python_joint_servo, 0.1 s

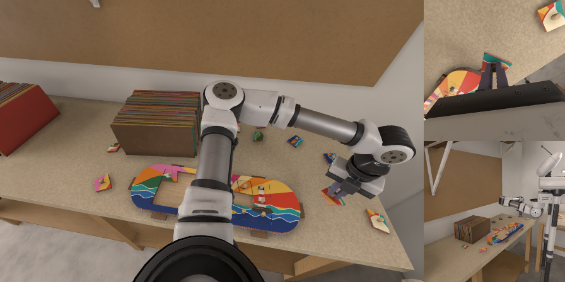R joints 10 101 93 111 82 84 -70, 432 -426 93, 1 -1 -100, -77 -64 0, 10. Torso joints 685. Base. Head -10 47. Camera 249 -14 596, 67 -12 -73, -17 -98 0
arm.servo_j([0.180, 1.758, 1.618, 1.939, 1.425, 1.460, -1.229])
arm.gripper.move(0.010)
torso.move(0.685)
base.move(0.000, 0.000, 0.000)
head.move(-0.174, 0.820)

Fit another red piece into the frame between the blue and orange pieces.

arm.servo_j([0.040, 1.744, 1.591, 2.069, 1.429, 1.474, -0.821])
arm.gripper.move(0.000)
head.move(-0.172, 0.820)
